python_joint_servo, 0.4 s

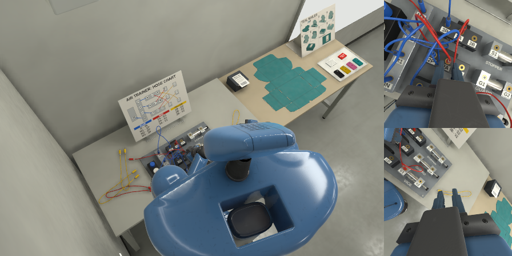R joints 31 -2 142 37 -109 -82, 434 -279 255, 60 30 -74, 79 -37 50, 22. L joints -43 2 105 -31 -97 68, 448 27 75, 46 28 -84, 53 -85 0, 22. Torso joints 701. Base. Camera -262 286 1586, 49 -20 -85, -32 -95 4
right.servo_j([0.534, -0.043, 2.484, 0.637, -1.903, -1.435])
right.gripper.move(0.022)
left.servo_j([-0.757, 0.042, 1.830, -0.548, -1.690, 1.193])
left.gripper.move(0.022)
torso.move(0.701)
base.move(0.000, 0.000, 0.000)

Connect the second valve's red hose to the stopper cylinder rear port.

right.servo_j([0.533, -0.044, 2.485, 0.636, -1.903, -1.435])
left.servo_j([-0.626, 0.084, 2.023, -0.211, -1.900, 1.026])
